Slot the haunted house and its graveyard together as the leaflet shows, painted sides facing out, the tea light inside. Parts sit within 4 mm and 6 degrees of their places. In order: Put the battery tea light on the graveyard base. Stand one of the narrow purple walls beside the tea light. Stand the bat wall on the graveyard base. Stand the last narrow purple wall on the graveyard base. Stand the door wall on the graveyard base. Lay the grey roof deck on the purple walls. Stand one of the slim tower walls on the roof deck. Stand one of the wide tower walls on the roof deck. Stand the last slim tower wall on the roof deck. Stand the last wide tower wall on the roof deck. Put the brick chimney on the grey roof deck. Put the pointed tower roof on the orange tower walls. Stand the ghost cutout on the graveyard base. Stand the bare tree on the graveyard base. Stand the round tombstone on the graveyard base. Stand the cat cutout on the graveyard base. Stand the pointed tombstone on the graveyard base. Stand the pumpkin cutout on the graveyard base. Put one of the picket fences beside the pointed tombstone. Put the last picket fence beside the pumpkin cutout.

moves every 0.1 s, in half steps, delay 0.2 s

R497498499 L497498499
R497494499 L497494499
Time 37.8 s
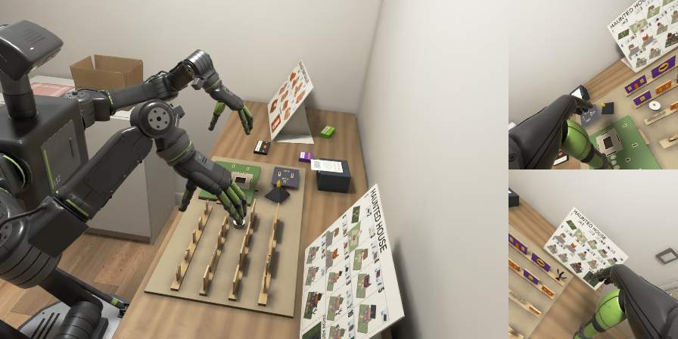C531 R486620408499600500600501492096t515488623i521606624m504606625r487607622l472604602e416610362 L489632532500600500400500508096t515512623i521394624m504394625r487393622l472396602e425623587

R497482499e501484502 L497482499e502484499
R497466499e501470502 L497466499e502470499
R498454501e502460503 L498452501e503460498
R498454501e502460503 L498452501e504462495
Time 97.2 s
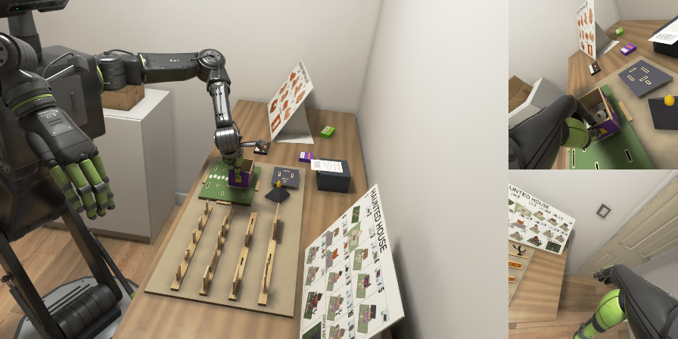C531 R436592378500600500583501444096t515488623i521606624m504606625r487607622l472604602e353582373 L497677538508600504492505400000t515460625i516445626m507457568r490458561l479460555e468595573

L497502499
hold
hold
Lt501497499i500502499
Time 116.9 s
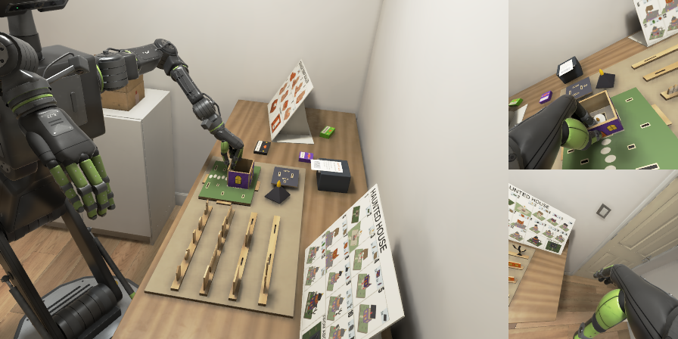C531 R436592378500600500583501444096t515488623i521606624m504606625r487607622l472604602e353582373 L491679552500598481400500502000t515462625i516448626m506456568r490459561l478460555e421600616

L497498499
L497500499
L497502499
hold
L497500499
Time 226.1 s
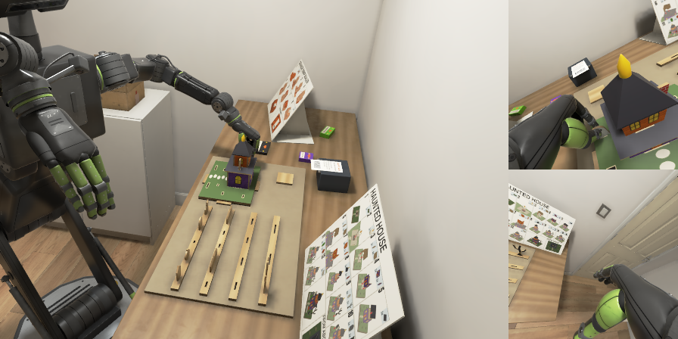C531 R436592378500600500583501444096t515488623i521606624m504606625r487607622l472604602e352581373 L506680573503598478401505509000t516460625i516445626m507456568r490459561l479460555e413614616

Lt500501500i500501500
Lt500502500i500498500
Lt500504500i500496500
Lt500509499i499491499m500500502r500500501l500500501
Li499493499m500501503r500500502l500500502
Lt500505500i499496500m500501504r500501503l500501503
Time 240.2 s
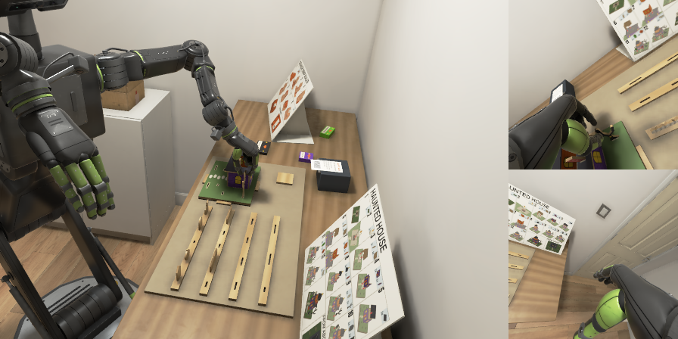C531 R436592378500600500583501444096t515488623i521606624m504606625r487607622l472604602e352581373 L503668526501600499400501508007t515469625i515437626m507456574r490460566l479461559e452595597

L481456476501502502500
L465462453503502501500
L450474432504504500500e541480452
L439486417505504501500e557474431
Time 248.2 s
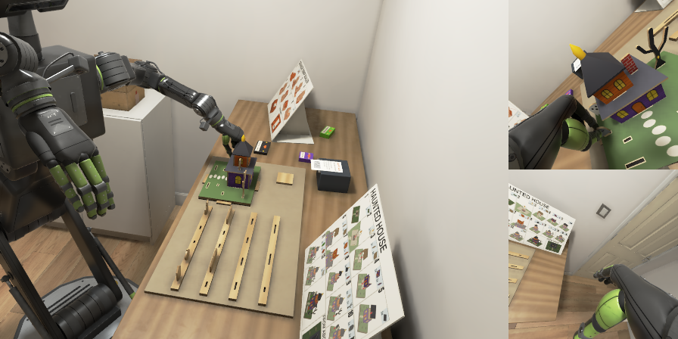C531 R436592378500600500583501444096t515488623i521606624m504606625r487607622l472604602e352581373 L492680575507599510401506508000t516462625i516447626m507456568r490459560l478460555e401621615

L500502500
L497502499
L497502499
L497504499
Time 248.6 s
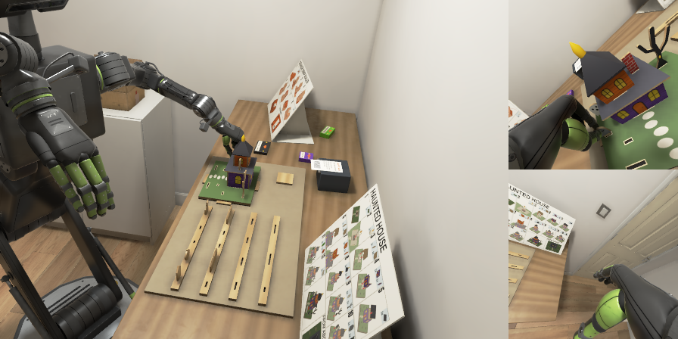C531 R436592378500600500583501444096t515488623i521606624m504606625r487607622l472604602e352581373 L493681576509599509401508508000t516462625i516447626m507456568r490459560l478460555e401622615

L497504499
hold
hold
hold
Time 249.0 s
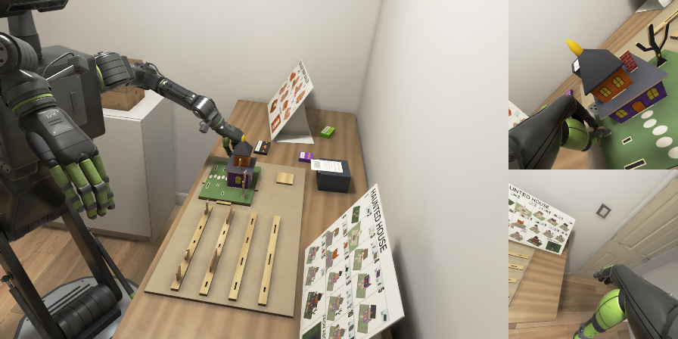C531 R436592378500600500583501444096t515488623i521606624m504606625r487607622l472604602e352581373 L493682576509599509401508508000t516462625i516447626m507456568r490459560l478460555e401622615

L500500500
L500504500
L497504499
L497502499
hold
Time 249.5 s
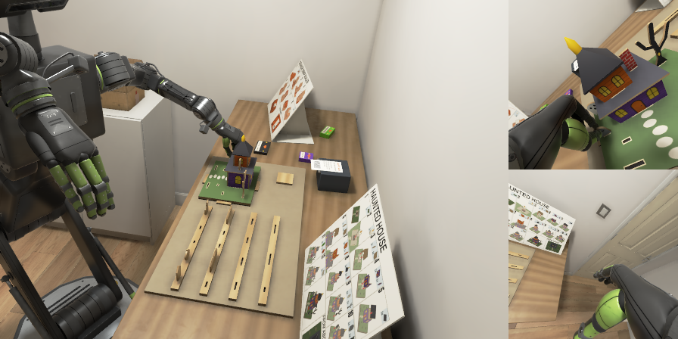C531 R436592378500600500583501444096t515488623i521606624m504606625r487607622l472604602e352581373 L493683576509599509401508508000t516462625i516447626m507456568r490459560l478460555e401623615

hold
Lt500497499i500503499
Lt500499500i500501500
Lt500502500i500498500
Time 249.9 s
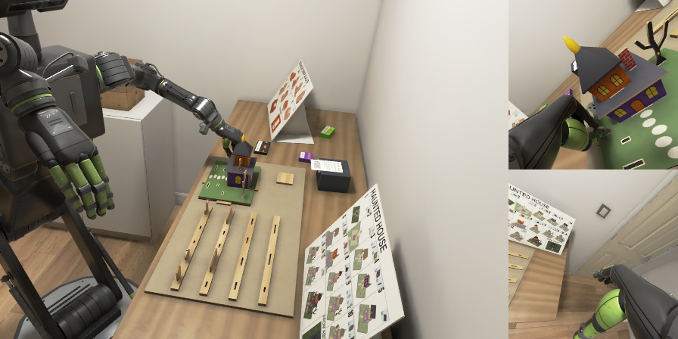C531 R436592378500600500583501444096t515488623i521606624m504606625r487607622l472604602e352581373 L493683576509599509401508508000t515462624i516447626m507456568r490459560l478460555e401623615

Lt500504500i499496500
Lt500509500i498487500m500500502r500500501l500500501
Li499490499m500500504r500500502l500500502
Lt500503500i500494499m500501503
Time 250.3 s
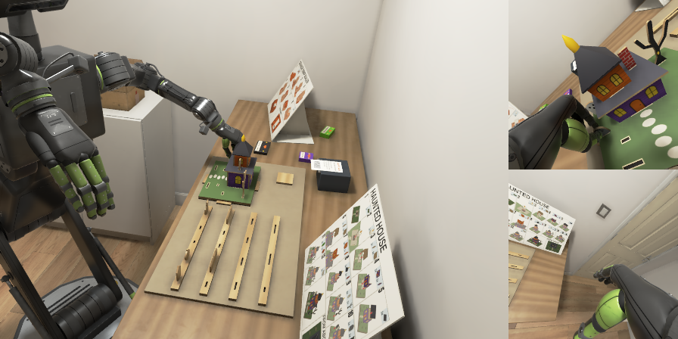C531 R436592378500600500583501444096t515488623i521606624m504606625r487607622l472604602e352581373 L493683576509599509401508508001t515466625i516443626m507456568r490459560l478460555e401623615

Lm500501503r500500502
Li500501500m499500502r500500502l500500502
Lr500500502
Lm500499502r500500502
Lr500500502l501500501
Lm500500501
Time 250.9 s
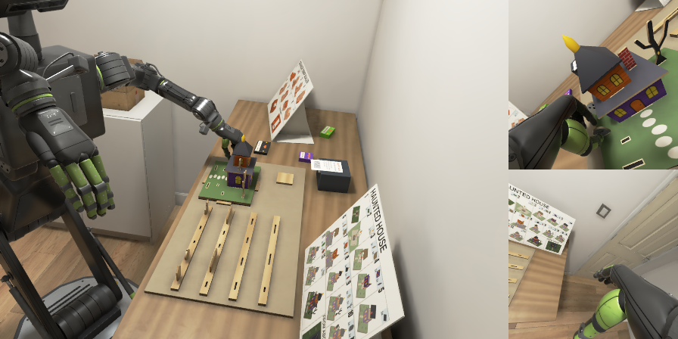C531 R436592378500600500583501444096t515488623i521606624m504606625r487607622l472604602e352581373 L493683576509599509401508508007t515469625i516437625m506457574r490459565l478460558e401623615

L497488499r500501501
L497470499l500501501
L499446498e497484507
L499424498e500478507
L500406496501502502500e502478508
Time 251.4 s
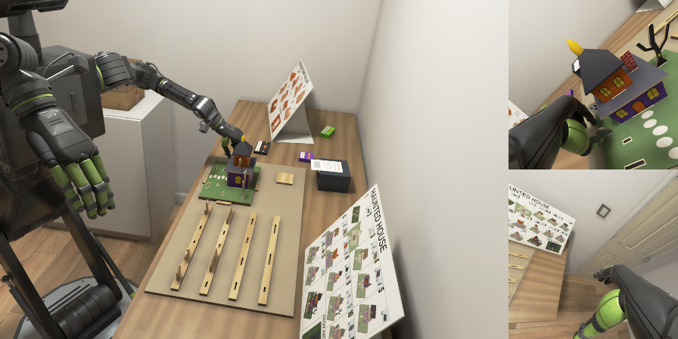C531 R436592378500600500583501444096t515488623i521606624m504606625r487607622l472604602e352581373 L493679576509599509401508508007t515469625i516437625m506457574r490460566l478461559e400621615

L499396491e515476505
L503392482504502502500e529474506
L505394469e545478501
L507404449504502502500e563476497
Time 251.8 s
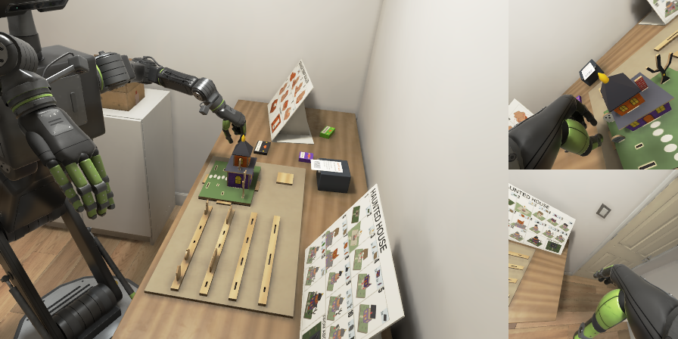C531 R436592378500600500583501444096t515488623i521606624m504606625r487607622l472604602e352582373 L493656574508599511401507510007t515469625i516437625m506457574r490460566l478461560e403616617

L509420429e584468489
L507448410504500502500
L503474396504502502500
L496496391
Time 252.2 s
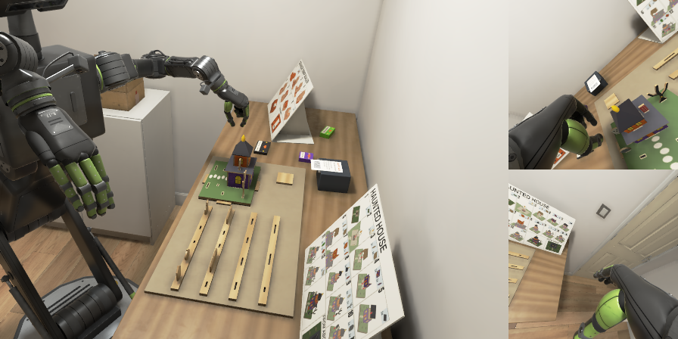C531 R436592379500600500583501444096t515488623i521606624m504606625r487607622l472604602e352581373 L495640562507599512401506511007t515469625i516437625m506457574r490460566l478461560e420609615

L487506392503502501500
L476514393504502502500
L466520397
L460528401501502502500
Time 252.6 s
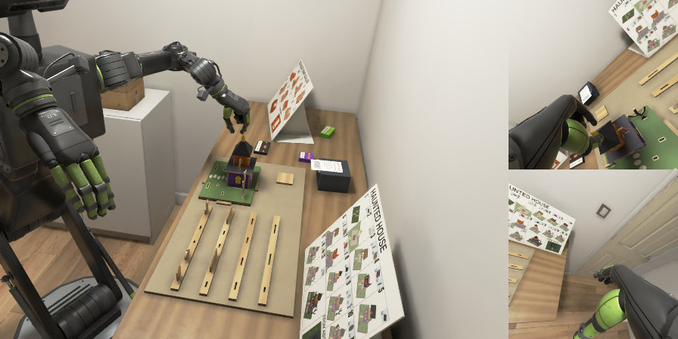C531 R436592378499600500583501444096t515488623i521606624m504606625r487607622l472604602e352581373 L493640536506599515401504512007t515469625i516437625m506457574r490460566l478461560e441597605

L455534408501502502500e582456411
L452546415504502502500
L451556422
L453570433502500503500
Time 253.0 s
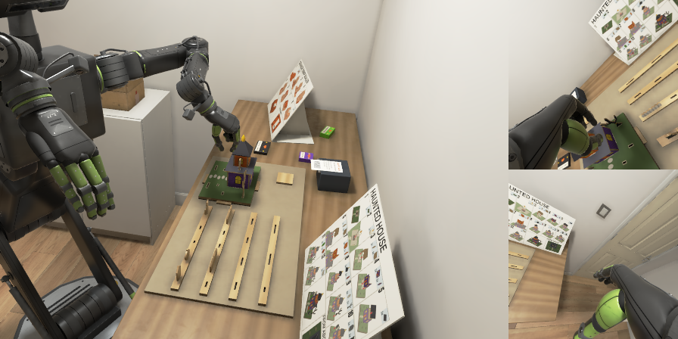C531 R436592378500600500583501444096t515488623i521606624m504606625r487607622l472604602e352581373 L485647518505598517401503514007t515469625i516437625m506457574r490460566l478461560e460587587

L461580446502502503500
L472586461e535528419
L480584475501502502500
L487576487
